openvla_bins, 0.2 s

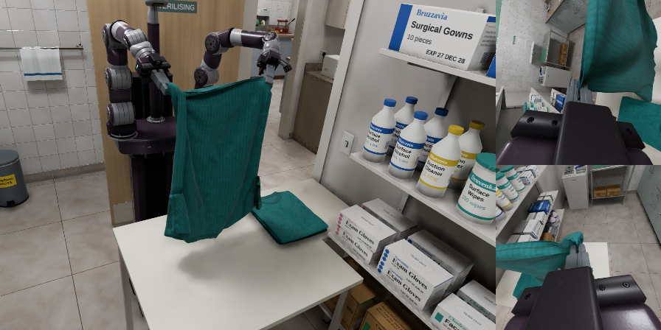R -253 -236 1064, 54 79 -30, -74 26 -62, 3. L 74 -300 1245, -9 86 -51, -37 45 81, 7. Base. Camera 1815, 10 -87 -48

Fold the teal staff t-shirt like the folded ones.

130 114 120 128 128 128 0 130 113 120 128 128 128 20 128 128 128
